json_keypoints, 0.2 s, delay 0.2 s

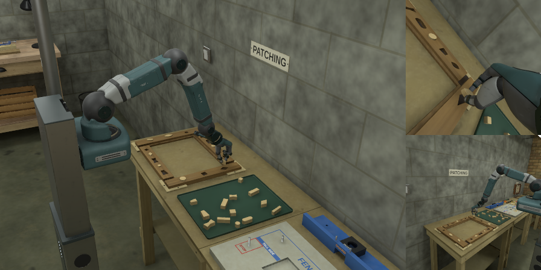R 638 80 68, 0 -3 -100, 99 16 0, 4, tips 15 33 124, 16 60 125, 7 44 69. Base. Camera -254 -1377 1073, 42 78 -46, 88 -47 0
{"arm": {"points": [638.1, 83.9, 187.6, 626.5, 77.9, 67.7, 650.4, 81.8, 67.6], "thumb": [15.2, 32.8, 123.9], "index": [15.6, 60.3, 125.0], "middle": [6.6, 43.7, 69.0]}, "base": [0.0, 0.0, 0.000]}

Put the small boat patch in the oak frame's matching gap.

{"arm": {"points": [695.3, 154.1, 184.3, 686.0, 150.2, 64.3, 705.5, 154.8, 64.3], "thumb": [15.9, 36.9, 123.2], "index": [15.4, 58.1, 124.4], "middle": [6.5, 43.6, 69.4]}, "base": [0.0, 0.0, 0.001]}
